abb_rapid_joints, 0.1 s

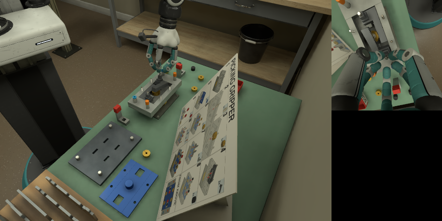R joints -62 46 88 -15 59 -55, 365 463 117, 10 -28 -95, -57 77 -29, 25, tips 0 -20 146, 19 -6 146, 12 17 146, -12 17 147, -20 -6 147. Torso joints 775. Base. Camera 961 76 636, -56 38 -73, 58 82 -2
MoveAbsJ [-62.2,45.9,87.6,-14.5,59.3,-54.7], vmax, fine, tool0;
g_MoveTo 24.8;
Set_thumb [0.0,-20.4,146.5];
Set_index [18.7,-6.4,146.1];
Set_middle [11.6,16.6,146.4];
Set_ring [-12.1,16.7,146.8];
Set_little [-19.5,-6.1,146.6];
Set_torso [774.7];
Set_base [0.0,0.0,0.0];

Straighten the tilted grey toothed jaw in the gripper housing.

MoveAbsJ [-62.2,47.8,87.3,-15.5,58.6,-53.6], vmax, fine, tool0;
g_MoveTo 25.2;
Set_thumb [0.0,-20.5,147.3];
Set_index [19.0,-6.6,146.3];
Set_middle [11.8,16.8,146.2];
Set_ring [-12.2,16.8,147.2];
Set_little [-19.3,-6.3,147.1];
Set_base [0.1,0.0,0.0];
